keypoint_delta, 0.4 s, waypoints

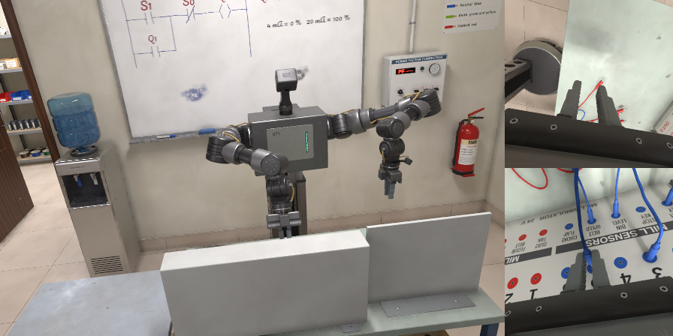R 49 732 1019, 4 87 -49, 100 0 7, 10. L 507 748 1372, 0 100 0, 9 0 -100, 24. Base. Camera 960, -4 39 92, 100 9 0

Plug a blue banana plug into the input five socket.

R501500490510499500489499499 L500500500
